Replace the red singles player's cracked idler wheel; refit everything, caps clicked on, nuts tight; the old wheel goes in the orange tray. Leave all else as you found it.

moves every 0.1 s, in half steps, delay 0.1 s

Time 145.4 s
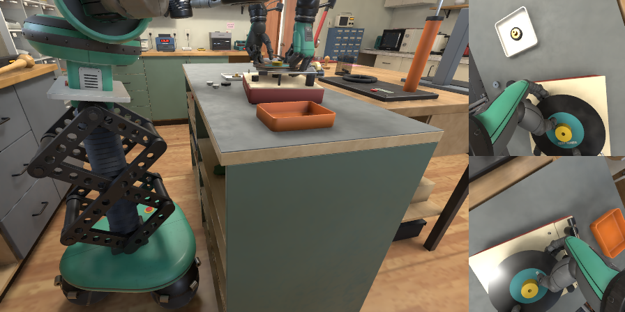C528 R547523463462572557540569440036t515522624i524572625m506573625r490540566l478539559e504477380 L531523487536572441538431438036t515478624i524427625m506427625r490460566l478461559e445476529

Rm500494498 Li499511498m500510498
hold
Ri500497500
Rm500494498
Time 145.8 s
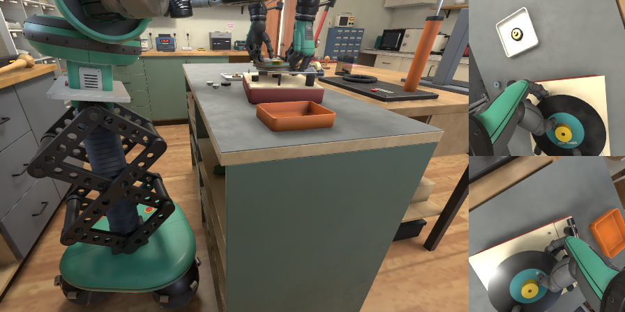C528 R547522463462572557540569440036t515522624i524572625m507573625r490540566l478539559e504477380 L531523487536573441538431438036t515478624i524427625m507427626r490460566l478461559e445476529

Ri499497500m500493498
Li499511498
Ri499497500 Lm499510497
R497492499 L503492486
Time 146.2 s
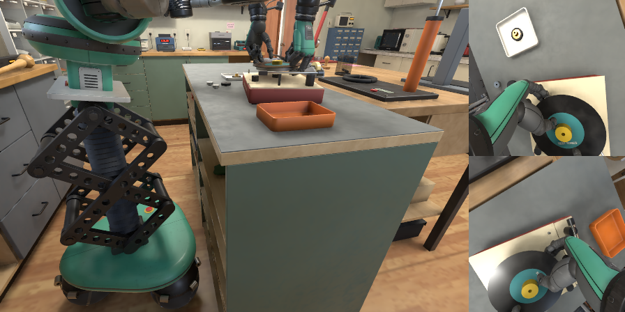C528 R547522463462572557540569440035t515522624i524572625m507573625r490540566l478539559e504477380 L531523487536573441538431438036t515478624i524428625m507427626r490460566l478461559e445476529

R497482499 L503482486i498511498m499511497
R500470500 L504472485i498511498m500510497
R500464500m499493499 L504464485
R497466499 L501464487
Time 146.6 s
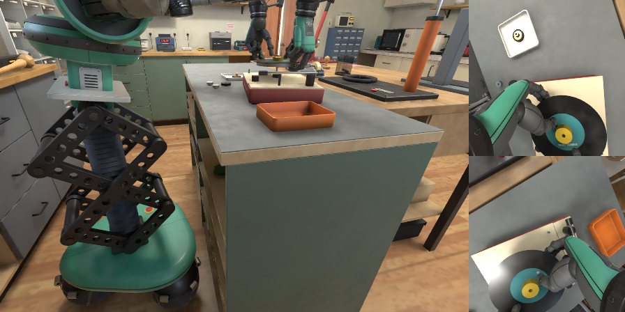C528 R547519463462572558540569440034t515522624i523571626m507571625r490540566l479539559e504476380 L531520487536573441538431438034t515478624i523429625m506429625r490460566l478461559e445475529

R483474504m499496499 L485472496
R463482513501502502500i500500499 L465482512500502500500i500499500m500499501
R441490523500504500500i500502500m500500499e495490486 L443490527i501492501m500493502
R427494531500504500500m501500500 L429496534498504501500i501491502m500492502
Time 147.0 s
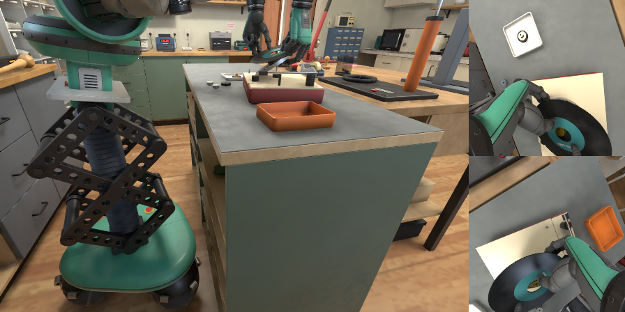C528 R542514464462572559539570440033t515521624i523569625m506568625r490540566l479539559e504474380 L527515487536572440536431438027t515478624i522437624m506435624r490460566l478461559e443473531

R416496533500504500500 L420498535i501493501
R413498533i500501500m500499500 L417500535500504500500e437498567
R413498533500502500500m500499499 L417498535501504502500
R414496534501504502500 L416500536499506503500
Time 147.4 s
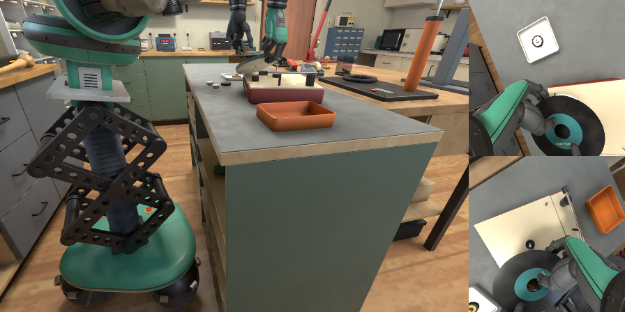C528 R525514471464572559538569439035t515521624i523572625m507571625r490540566l478539559e503473378 L511514495535572440535430437035t515478624i524428625m506428625r490460566l478461559e431473546

R413498535499504503500 L413500535
R411498536m499498500 L416500536500504500500
R411498536500502500500e503486522 L416500536500504500500
R412500538500504500500i500496500 L418502536499506503500
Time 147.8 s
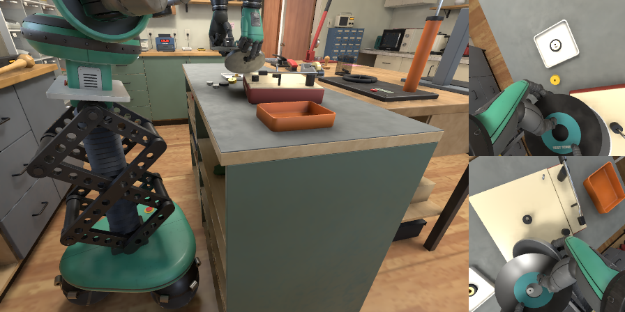C528 R507514477466572560536569437037t515521624i523575626m506572625r490540566l479539559e504473380 L493514502533572439533430436035t515478624i524428625m506428625r490460566l478461559e416474557

R419510538i501495500 L424510535499506503500
R431520530501502502500i500495499 L433520529
R457536515t500502500i500495499 L456538518
R481550504m501497499 L482550505i500502500e480514506
